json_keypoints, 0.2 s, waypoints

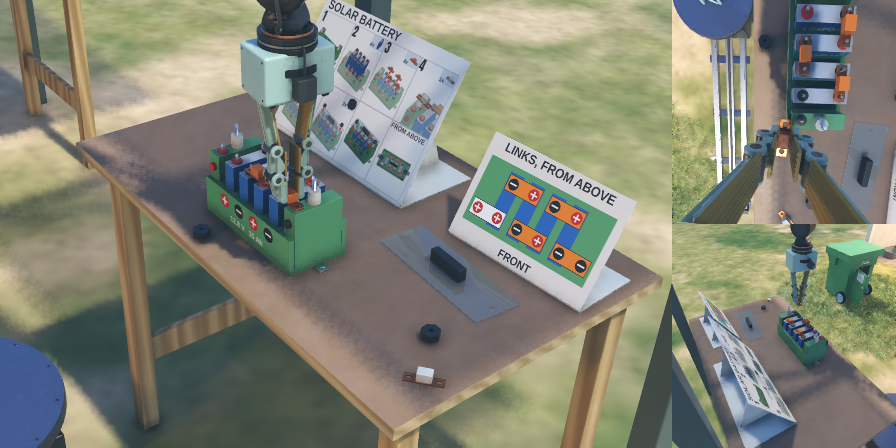R 455 -633 987, 0 -2 -100, 99 -11 0, 16. Base. Camera -320 -1713 1787, 53 65 -55, 79 -61 3
{"arm": {"points": [455.1, -631.1, 1106.5, 436.7, -631.4, 986.5, 472.9, -635.3, 986.5]}, "base": [0.0, 0.0, 0.000]}

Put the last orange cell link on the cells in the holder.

{"arm": {"points": [477.1, -599.5, 1118.5, 466.2, -599.9, 998.6, 486.4, -601.0, 998.4]}}
